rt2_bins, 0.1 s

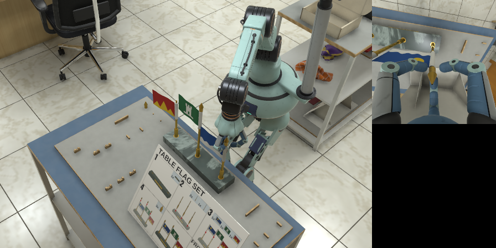R 494 290 1082, 0 1 -100, 36 93 1, 26, tips 0 -22 132, 18 10 132, -18 10 132. Base. Camera 1191 853 2137, -45 -51 -73, -76 65 2

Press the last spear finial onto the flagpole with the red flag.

0 128 128 128 128 128 128 204 128 128 128 128 128 128 128 128 128 128 128 128
